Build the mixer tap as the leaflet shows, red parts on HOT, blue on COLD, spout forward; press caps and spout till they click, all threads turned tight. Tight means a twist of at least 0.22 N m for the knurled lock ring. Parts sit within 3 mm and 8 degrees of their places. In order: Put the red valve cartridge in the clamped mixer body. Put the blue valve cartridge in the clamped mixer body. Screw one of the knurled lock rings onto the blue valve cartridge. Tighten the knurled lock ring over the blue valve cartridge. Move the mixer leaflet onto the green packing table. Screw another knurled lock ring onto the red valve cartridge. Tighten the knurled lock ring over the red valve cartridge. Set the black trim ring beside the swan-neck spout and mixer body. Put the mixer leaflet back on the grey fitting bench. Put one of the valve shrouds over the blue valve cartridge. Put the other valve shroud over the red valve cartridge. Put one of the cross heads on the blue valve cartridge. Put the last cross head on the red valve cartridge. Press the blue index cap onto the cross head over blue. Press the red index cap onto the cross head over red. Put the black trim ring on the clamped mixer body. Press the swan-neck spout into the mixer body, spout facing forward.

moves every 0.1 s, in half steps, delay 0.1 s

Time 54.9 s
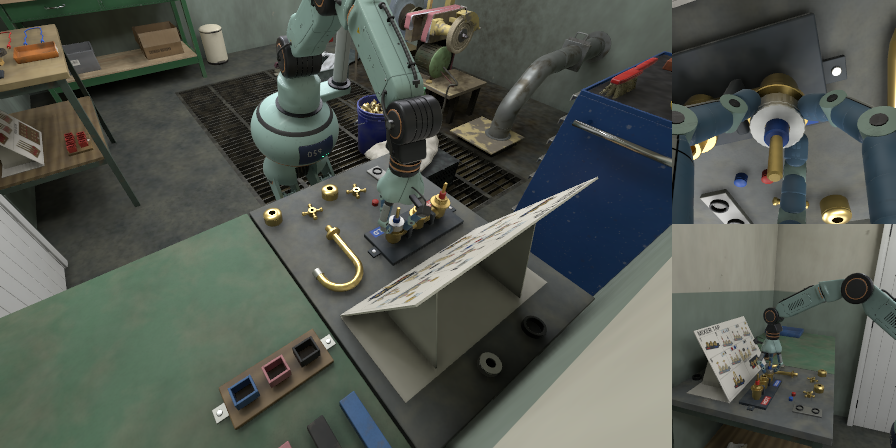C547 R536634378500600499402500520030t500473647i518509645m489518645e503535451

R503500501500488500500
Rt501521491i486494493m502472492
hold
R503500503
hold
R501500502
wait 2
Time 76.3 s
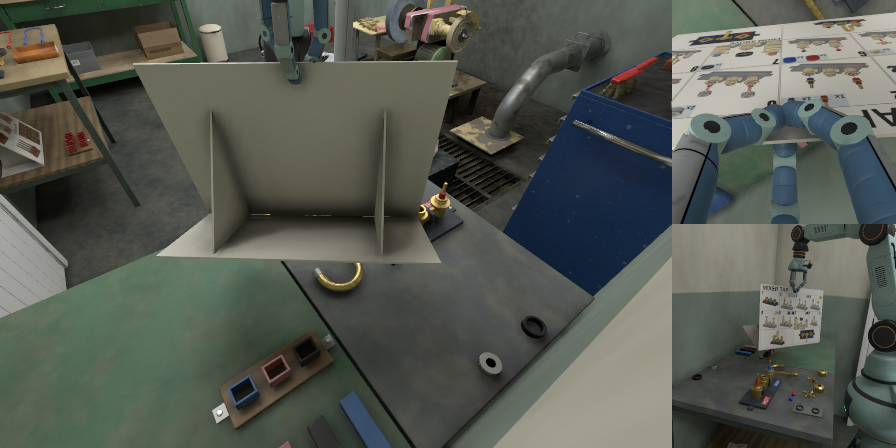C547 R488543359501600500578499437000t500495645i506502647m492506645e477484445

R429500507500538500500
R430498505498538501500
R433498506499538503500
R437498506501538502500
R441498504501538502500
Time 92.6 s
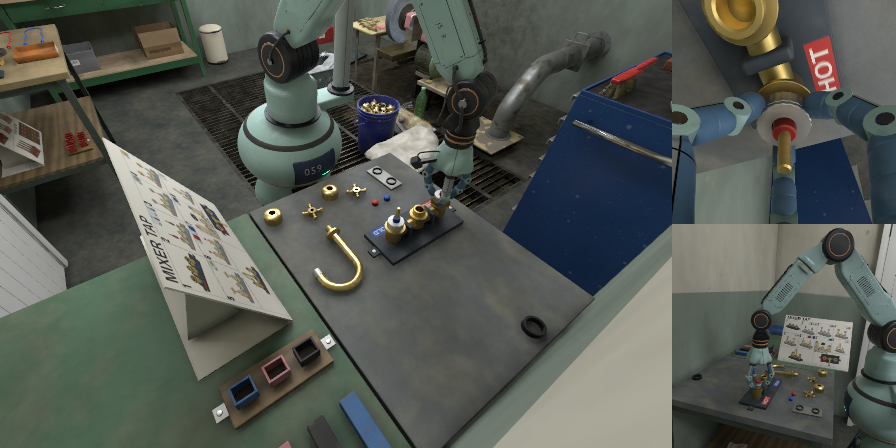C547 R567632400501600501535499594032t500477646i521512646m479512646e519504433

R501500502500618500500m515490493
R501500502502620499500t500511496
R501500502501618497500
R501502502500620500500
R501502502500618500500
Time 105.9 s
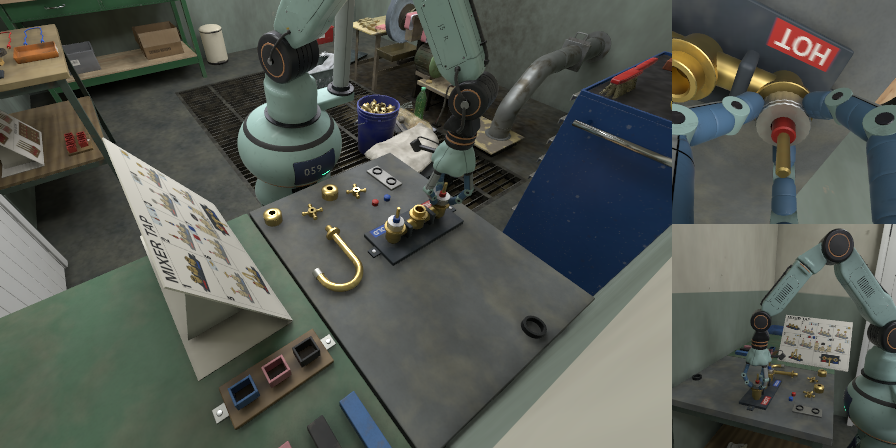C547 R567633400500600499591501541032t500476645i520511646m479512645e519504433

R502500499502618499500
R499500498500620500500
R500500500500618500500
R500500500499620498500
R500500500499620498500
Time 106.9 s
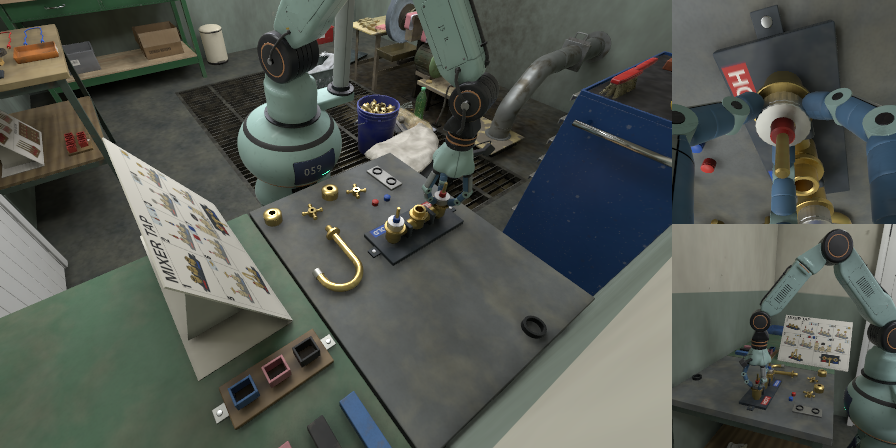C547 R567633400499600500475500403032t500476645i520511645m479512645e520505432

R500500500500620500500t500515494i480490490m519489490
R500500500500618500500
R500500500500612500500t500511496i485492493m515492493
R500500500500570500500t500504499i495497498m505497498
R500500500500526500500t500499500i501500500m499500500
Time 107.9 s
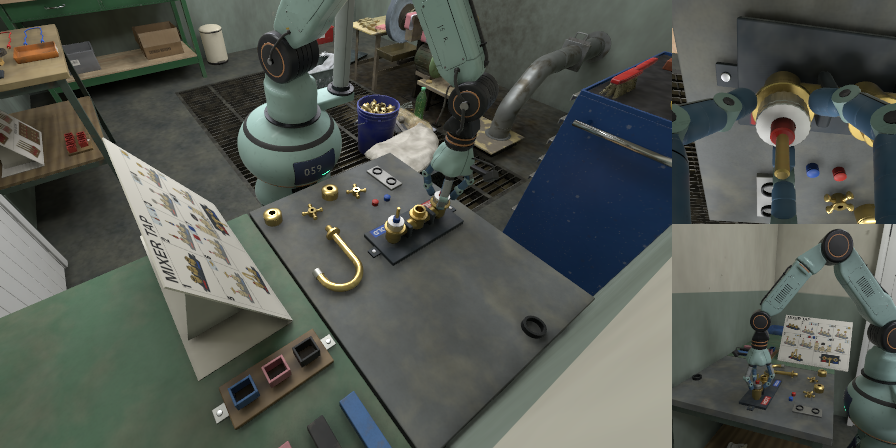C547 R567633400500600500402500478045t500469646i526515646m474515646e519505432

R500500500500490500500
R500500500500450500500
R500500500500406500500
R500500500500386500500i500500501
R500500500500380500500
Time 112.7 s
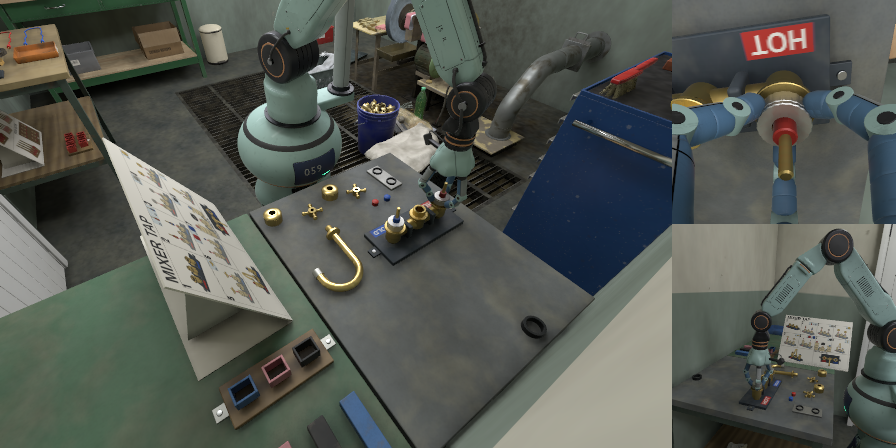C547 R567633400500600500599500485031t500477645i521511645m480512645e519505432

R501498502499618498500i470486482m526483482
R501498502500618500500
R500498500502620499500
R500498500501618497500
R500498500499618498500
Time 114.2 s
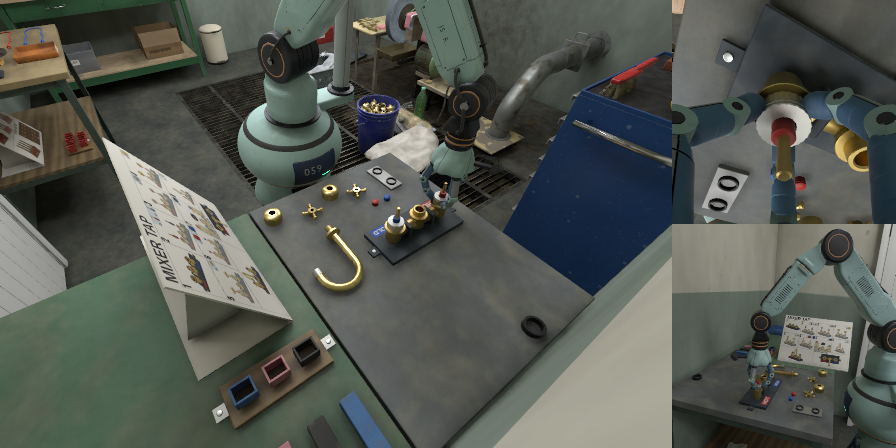C547 R567633400499600500415499448031t500477645i521511645m480511645e520505432

R500498500499546498500
R502498499500546500500
R502498499500544500500
R502498499500534500500t500520490i468489481
R502498499500524500500m524479482
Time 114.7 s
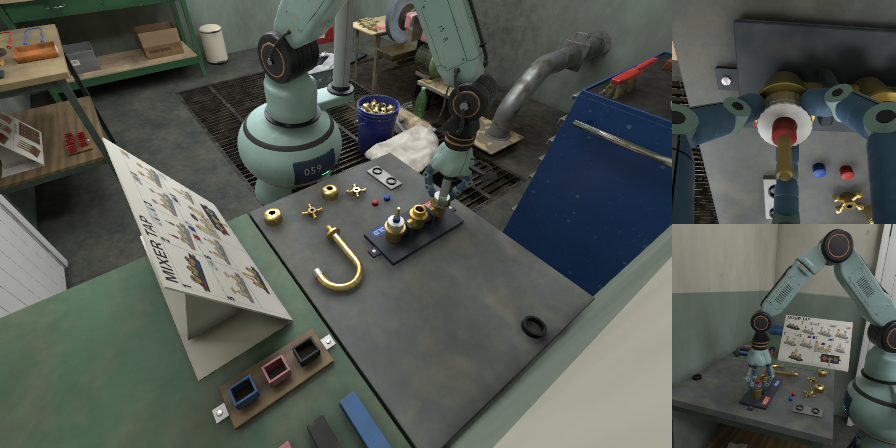C547 R567633400500600500401500487031t500477645i522509645m482514644e520505433

R499498498500516500500i467491481m523478482
R499498498500516500500
R500498500500516500500i466492481m522477482
R500500500500498500500
Ri466493481m522476482
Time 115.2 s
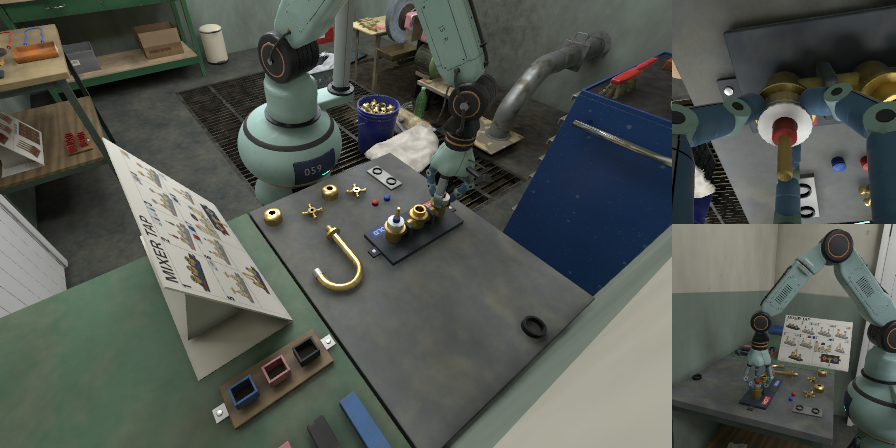C547 R567633400500600500400500504031t500477645i523508645m483515644e520505432

hold
Ri466493481m522476482
hold
Rt500515493i473491486m520484487
Rt500505498i490498497m506493497
Rt500499500i501500500m499500500
Rt500497500i502502500m497501500
Rt500495500i503503500m496502500
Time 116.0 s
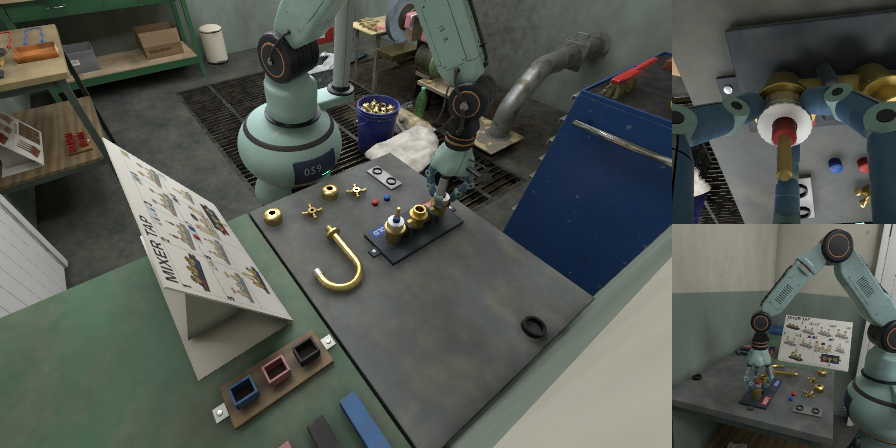C547 R567633400500600500400500500033t500476645i523509646m481515645e520505432

R500500500500500500500t500493501i505506500m492502501
Ri505507501m492501502
Rt500496501i503505501
R500496500t500498501
R500476500
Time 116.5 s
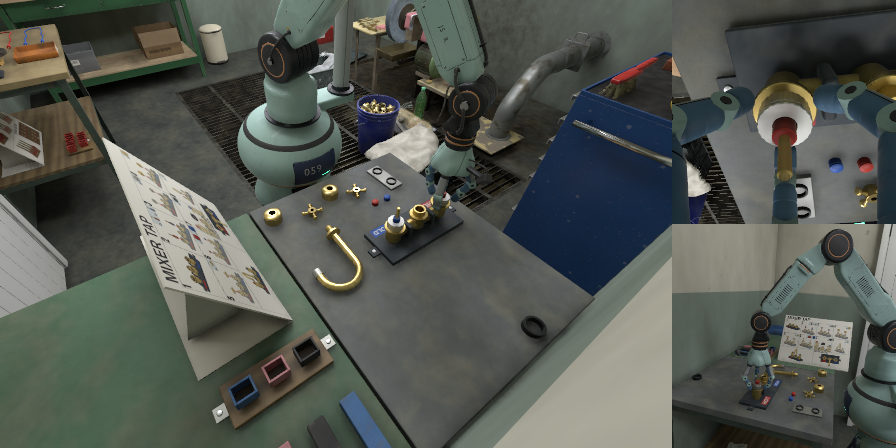C547 R567633400500600500400500501049t500468646i529516646m473517646e520505432

R500452500
R499434498
R501430493500494500500t500506500i495497500m505497500
R508450479498462501500t500512500i490494500m510494500
R514476463496428502500t500512500i490494500m511494500
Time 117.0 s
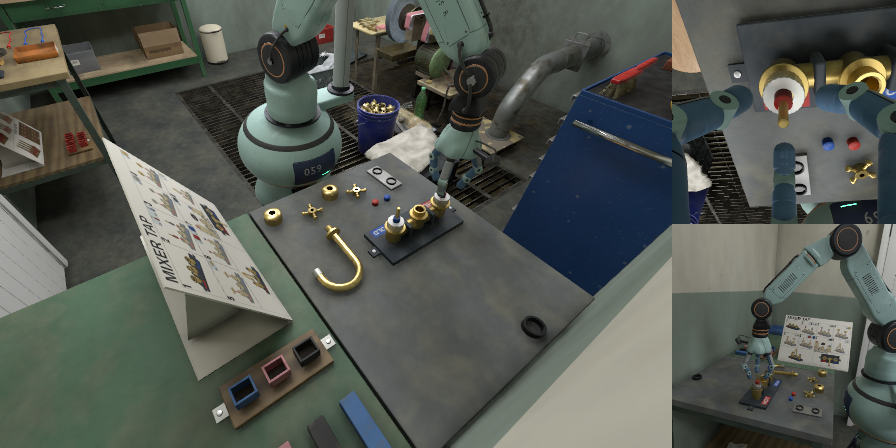C547 R567620400500600499400500499049t500468647i529516647m472516647e514499437

R519494450496408500500t500505500i495498500m504497500
R522500442495396498500t500507497i490495496m510494496
R523504439492396501500t500503500i496498500m503498500
R525506434490394502500t500507497i491495496m509495496
R526510431490394502500t500512495i485491492m515491492
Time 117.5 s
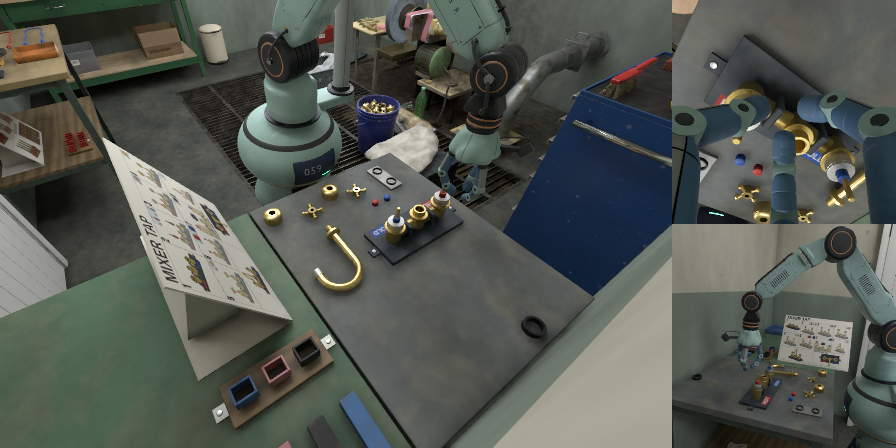C547 R573617386502600496434498425020t500481645i516509645m485509645e516503432

R526512431488394503500t500501499i498499499m502498499
R527514429488394503500t500504499i495497498m506497498
R529516426487394506500t500492505i509505506m491506506
R532522418485396506500t500495503m492505504
R535528410484396507500i507504504
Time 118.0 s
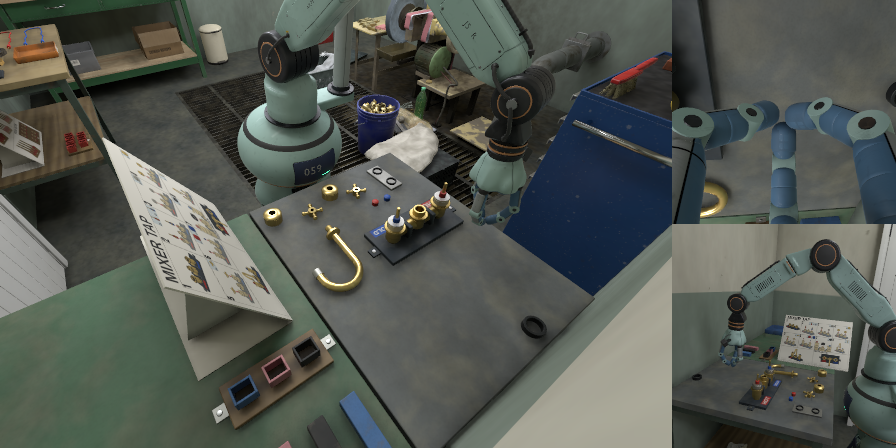C547 R580621367506599491528489405006t500487644i509505643m492505643e521513422

R536534409482398508500
R538538409481404506500
R536538423486432504500
R533538435492462501500
R530540445496484500500
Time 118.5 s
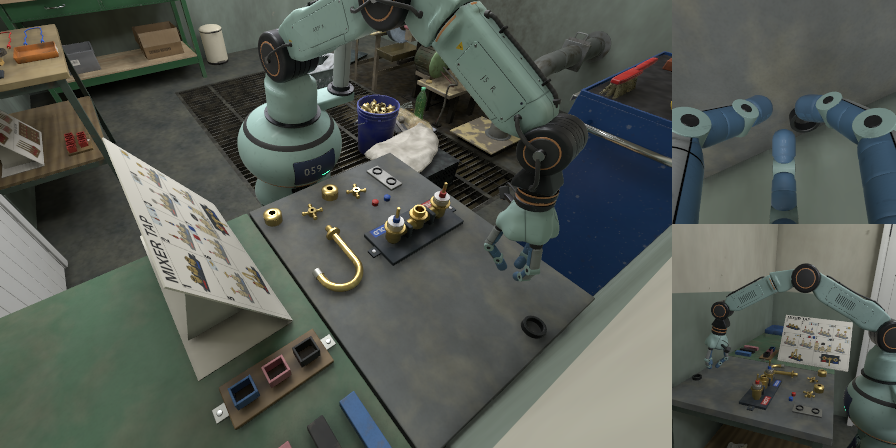C547 R590630343511598484591484462021t500482646i516509647m484509646e528533410

R531540451
R529534461
R522530471
R512518484
R504506494
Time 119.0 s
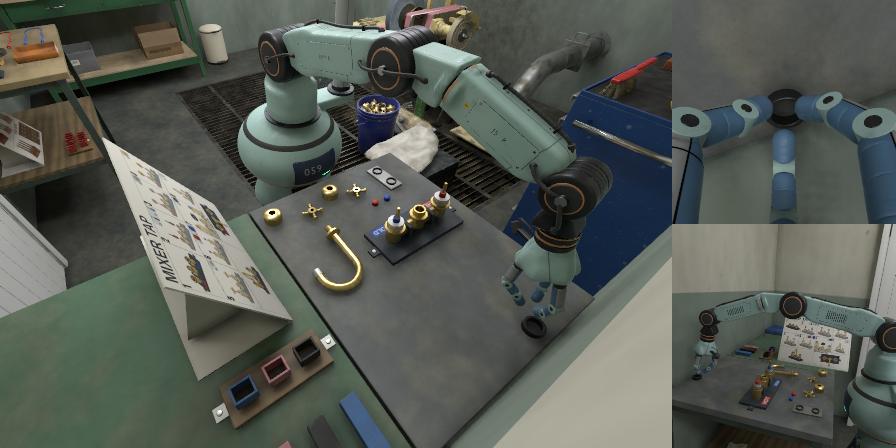C547 R598640331512598484593483469021t500482646i516509647m484509646e532558403

hold
hold
R503518497498500501500
R507534495
R505540498
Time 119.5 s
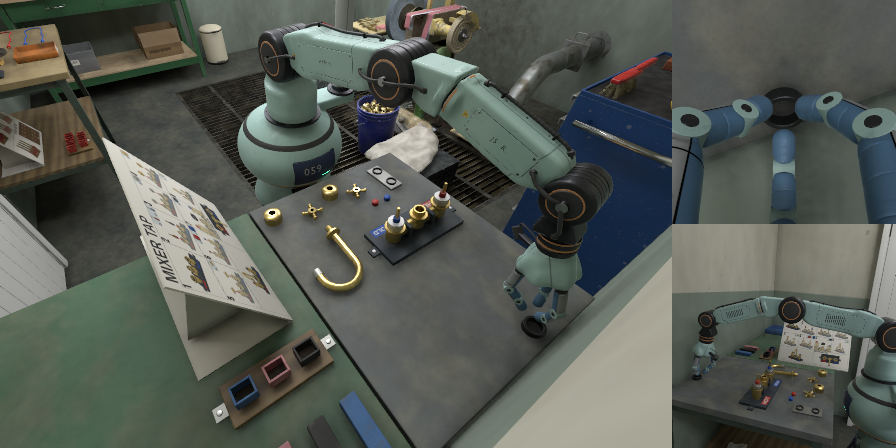C547 R599642330512598483593483469021t500482646i516509647m484509646e533561402

R504532498t500504500i496498500m504498500
R500518500
R499506498t500504500i496498500m504498500
Rt500503501i495497500m504497500
R502504499t500503501m504497500
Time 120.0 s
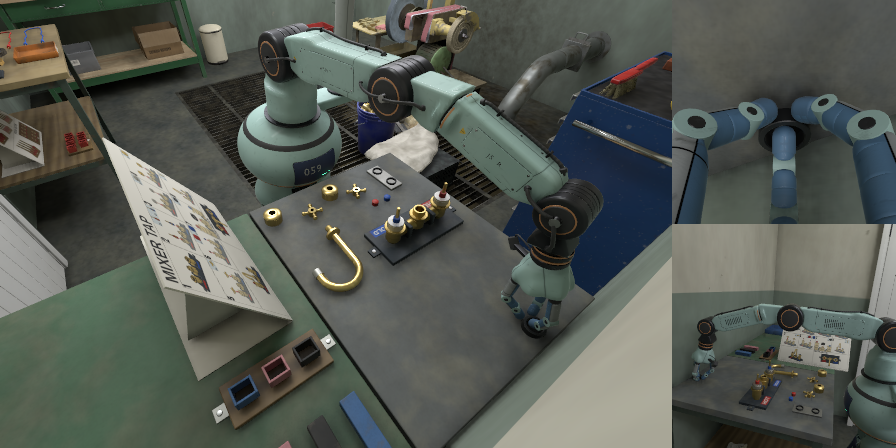C547 R599648330512598483593483469013t500486646i512507647m487508647e533568402

Rt500503501m504498500
Rt500502499i495497497m505497497
Rt500505497i490495494m510495494
Rt500507495i488493492m512493492
Rt500507496
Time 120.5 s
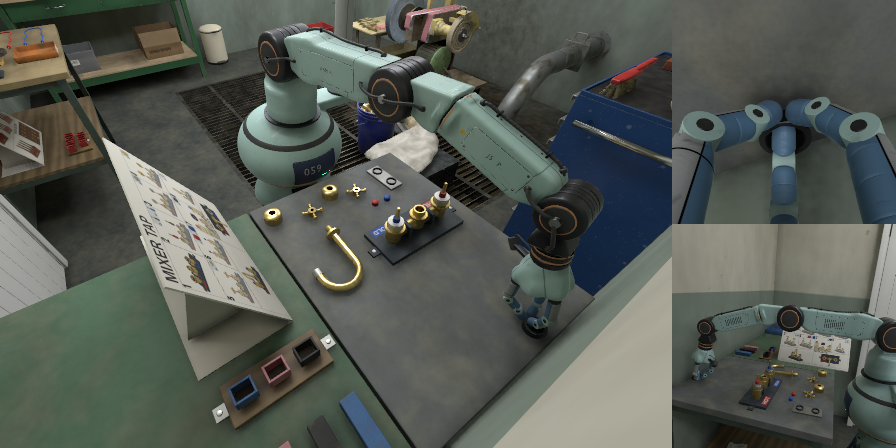C547 R599648330512598483593483469005t500490646i509505646m490505646e533568402

Rm512493493
Rt500504499i493498497m508496496
hold
R500496500t500504498
R500478500t500505497i491497495m510495494
R498454501t500504498i493498496m509495495
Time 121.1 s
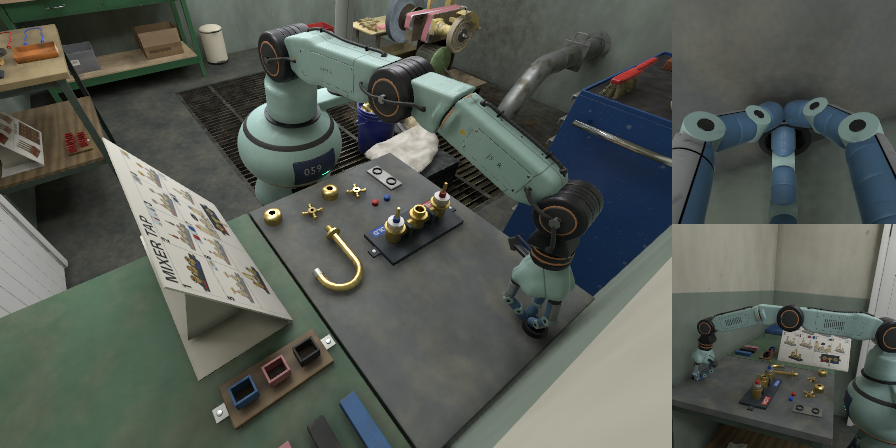C547 R599648330512598483593483469003t500491645i508504646m490505646e533568402

R492426508
R482408514500498500500
R464404531501496502500t500505497i492498496
R444410547502494504500
R428422560502494504500t500506497i491497496m511494494
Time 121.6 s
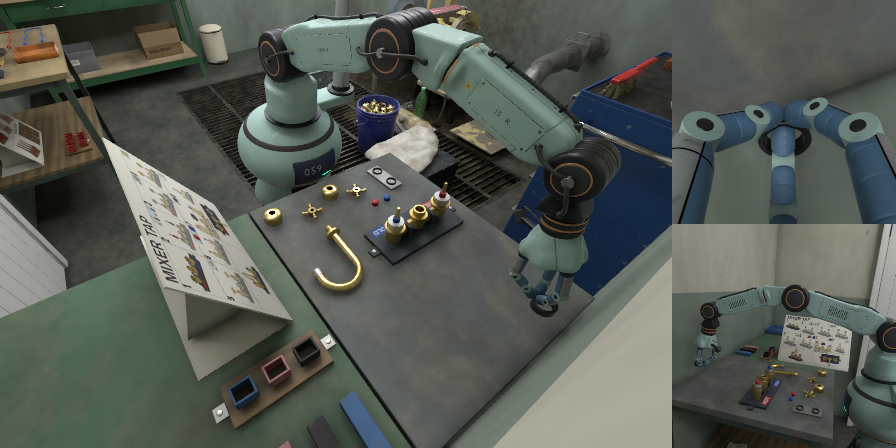C547 R595629333512598483594483470003t500491645i508504645m490505646e530545405

R419438569503494503500t500506497i490496495m512493493
R412454574504492505500t500507496i489496494m513493492
R409466575504492505500
R408476578504492505500
R410484577504494505500
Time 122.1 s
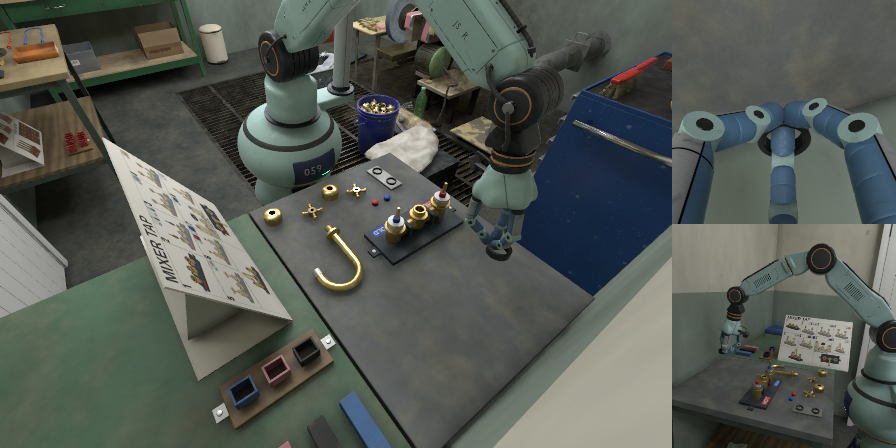C547 R573613351511598484596485476003t500491645i507504645m490505646e515511419

R406490579504494505500
R406498579504492505500
R407506581504492505500
R408512578502494505500
R409520575502494505500
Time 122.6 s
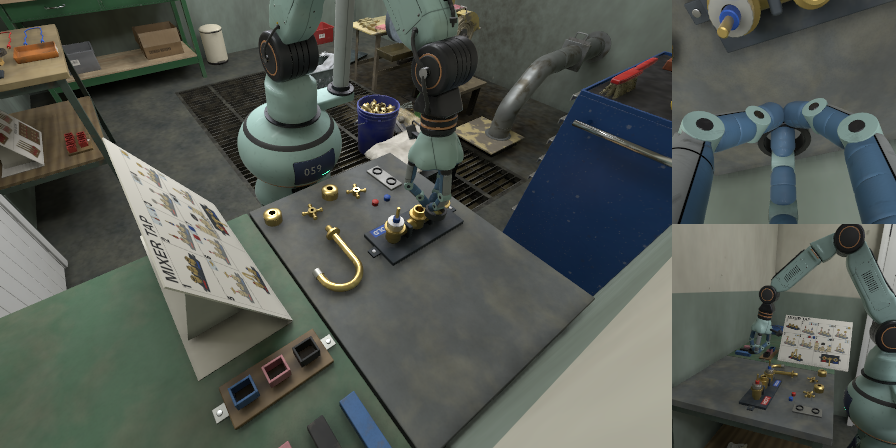C547 R548611373510599487598488483002t500491645i507504645m490505646e499494433

R410526577504492505500
R412536574504492505500
R415546570503492503500
R422560565503492503500
R430574559504494505500t500505498i491499496m511494494
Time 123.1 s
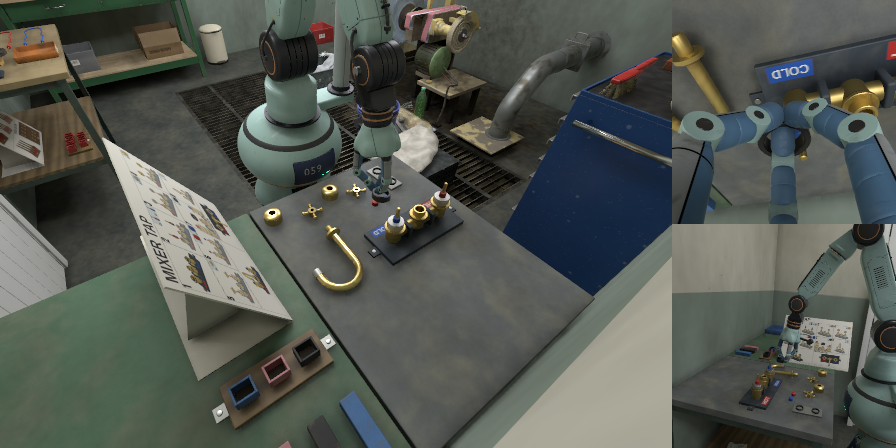C547 R523619393508599489599491490002t500491645i507504645m490505646e489487443

R448584545502496504500t500504498i493499496m510495494
R465586531501496502500i491499495m512494493
R480568515t500506497i490498495m513493492
R492544506t500507496i489497494
R496522502t500505497i491498496m512494493
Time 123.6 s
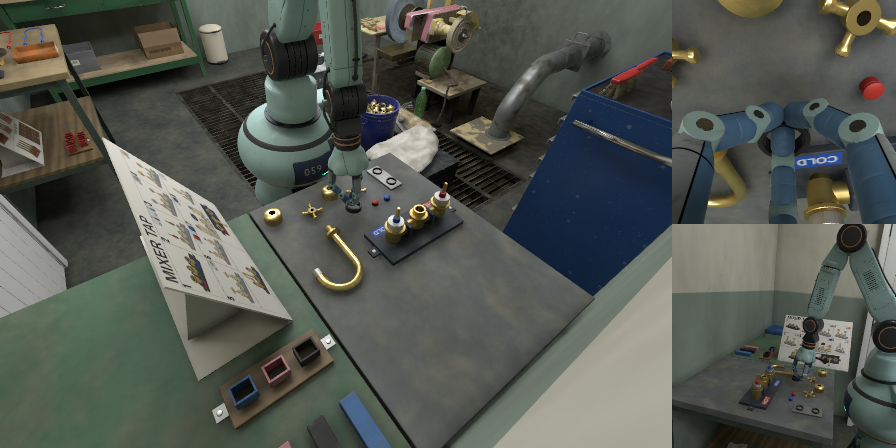C547 R510640404506599491600493494003t500491645i507504645m490505646e495494430

Rt500503498i494499497m510495494
hold
hold
R502500499
R505502496502500499500
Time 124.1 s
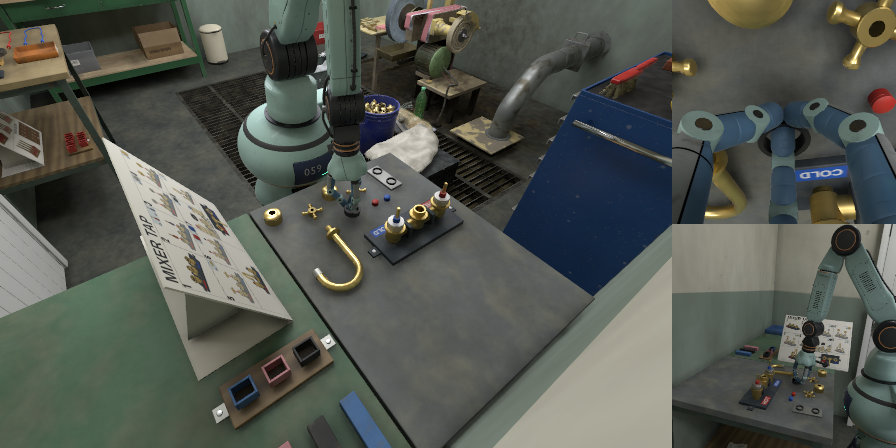C547 R510643404505599491600494494003t500491645i508504645m490505646e496496427

R503506492504500500500
R502506490503500503500
R504506489503500503500
R504506489503500503500
R501508493
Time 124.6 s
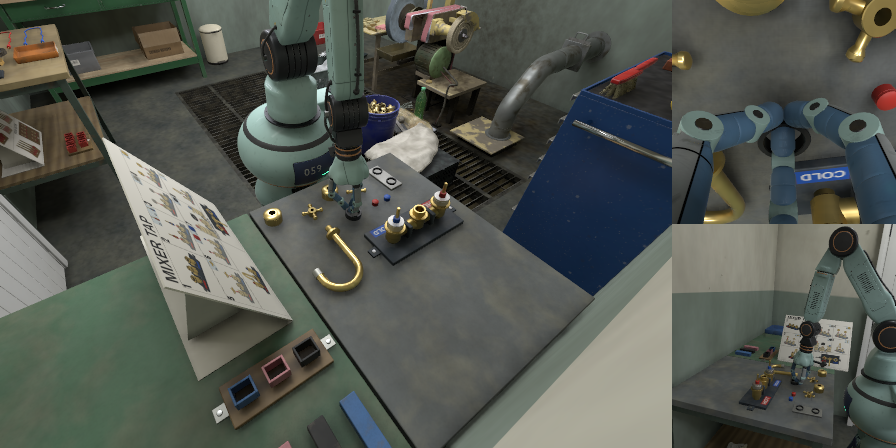C547 R511644402505600494600495494003t500491645i508504645m490505646e497497425

R501510497
R500510500
R500510500
R500512500
R500508500
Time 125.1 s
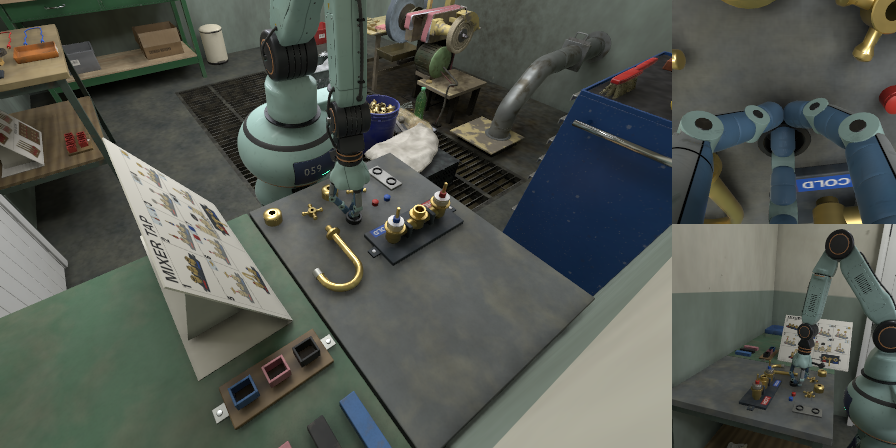C547 R511647401504600495600496493003t500491645i508504645m490505646e499499423

hold
hold
Rt500503499i496500498m508496496
Rt500501500i499500500m502499499
Rt500499500i501501500m499501500
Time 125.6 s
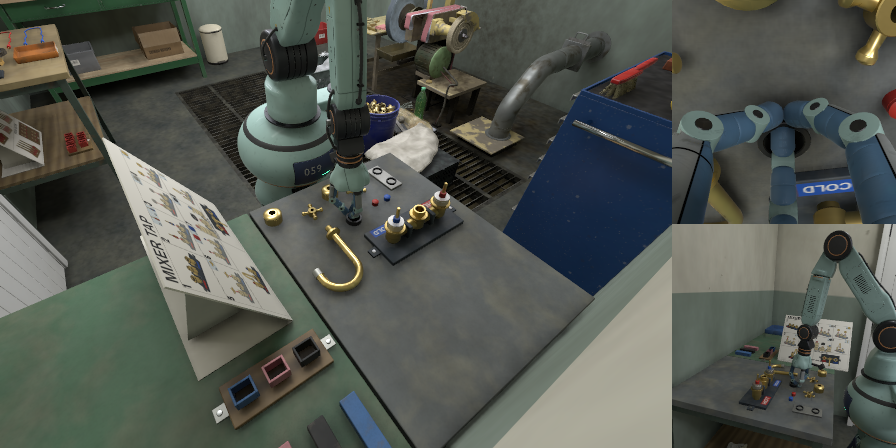C547 R511648401504600495600496494004t500491645i508504645m490505646e499500422

Rt500496500i503502500m497502500
Rt500495500i504503500m496502500
hold
Rt500497500i504503500m497502500
Rt500497501i504502501
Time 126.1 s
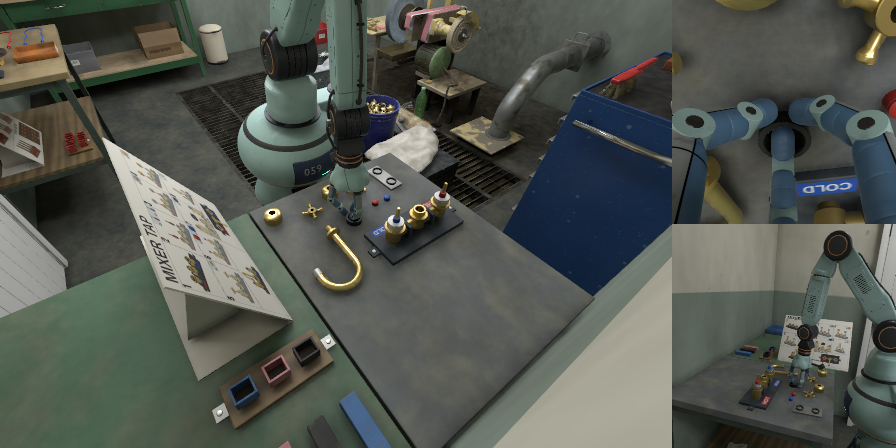C547 R511648401504600495600496493013t500486645i512507646m486507646e499500422

R500496500t500497501i503502501m499502500
R499474498i502501501
R491450495500504500500t500491501i507504501m493504501
R469428483501522502500t500487500i511507500m489506500
R448416471503540501500t500489500i510506500
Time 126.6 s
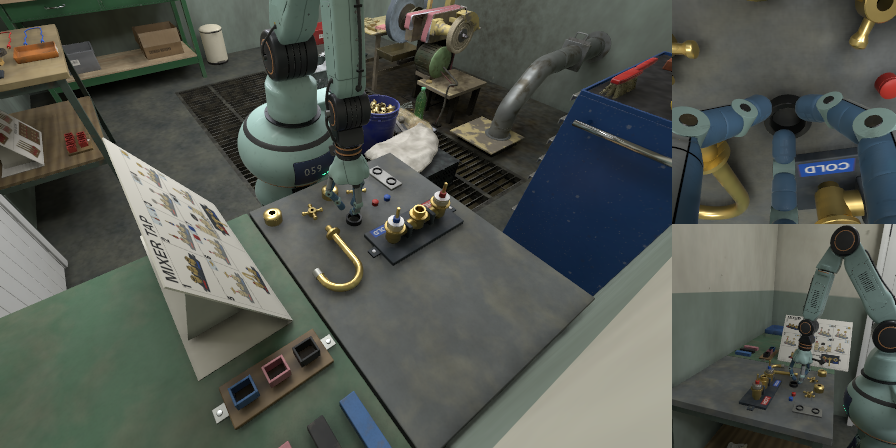C547 R510640400504600495599496490025t500479646i517510647m482510646e496496427

R437414462503548501500t500494500m494504500
R432412460503552501500
R430414461503554501500
R429412459503554501500
R429412459503554501500
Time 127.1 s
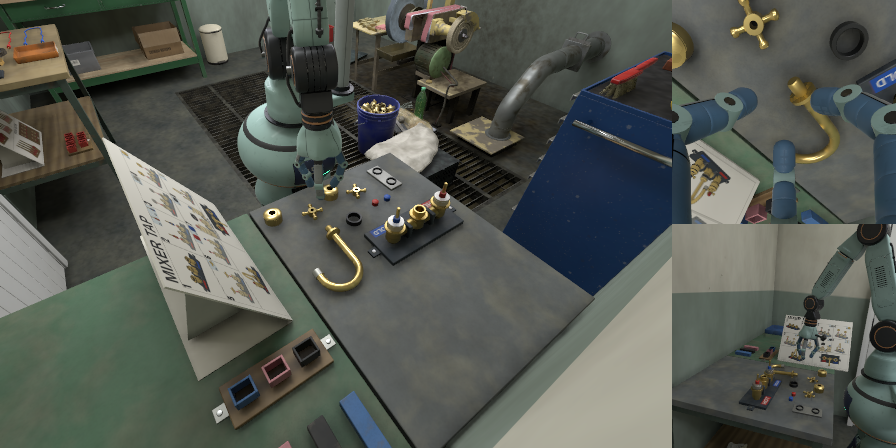C547 R492616390502600496584496446044t500470646i526515647m474515646e480485444

R429412457503554501500
R429412457503554501500
R429412457504554500500
R429412457504554500500
R429414459503554501500
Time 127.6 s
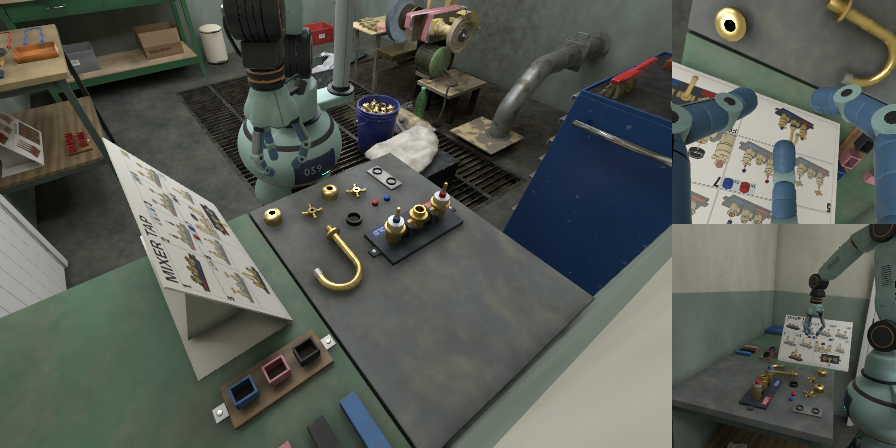C547 R473592379501600498548498412044t500470647i526515647m474515646e474482453

R435420463503550501500
R443430466503544501500
R460450474501530502500
R477474484501516502500
R490488493501508502500
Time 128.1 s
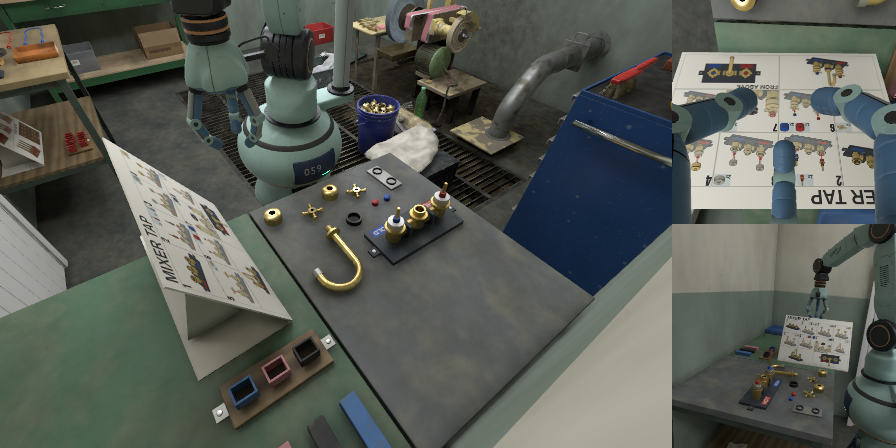C547 R459574370500600500513500401044t500470647i526515647m474515646e472482452

hold
hold
R497500497500500500500
R481502487
R464504474
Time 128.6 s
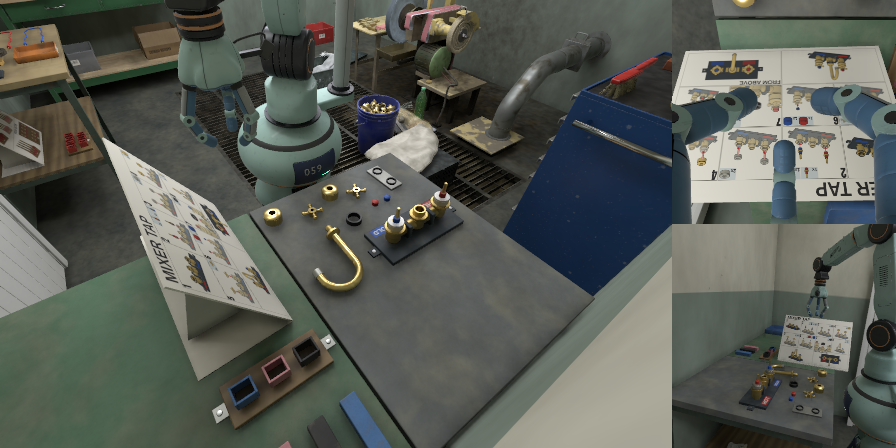C547 R458573370499600500510500401044t500470647i526515647m474515646e472483451

R443508460500498500500
R427508449
R418508444500498500500
R418510442
R416510443498498501500
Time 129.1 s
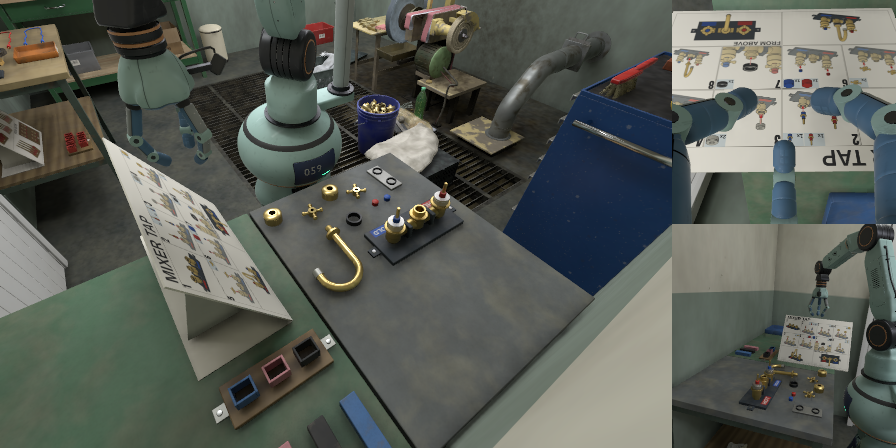C547 R440575357500600501512501401044t500470647i526515647m474515646e466487438

R422510447498498501500
R437514456
R455520467
R477532484
R494542496
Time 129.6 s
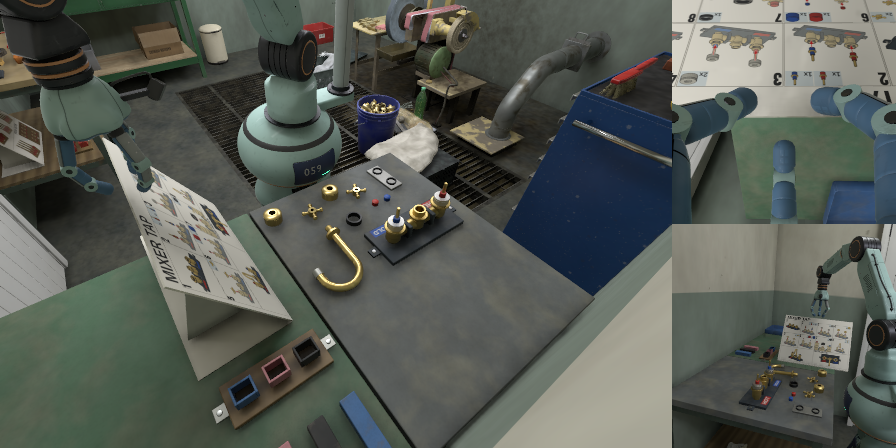C547 R423580345501600500513500401044t500470647i526515647m474515646e456495423

R503544503
R504536505t500505500i496497500m504498500
R503522501
R502506499500498500500t500505500i496498500m504498500
Rt500505500i496498500m504497500
